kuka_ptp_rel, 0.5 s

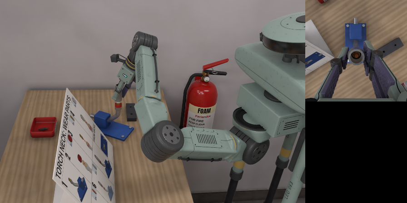R joints -11 107 59 108 -97 -99 125, 569 -358 183, 28 -30 -91, -72 -69 1, 28. Torso joints 577. Base. Camera 904 709 863, -35 -77 -54, -93 38 6

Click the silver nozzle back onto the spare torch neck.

PTP_REL {A1 -0.31, A2 -1.13, A3 0.82, A4 1.58, A5 0.96, A6 0.66, A7 -0.69}
GRIP(19.7)
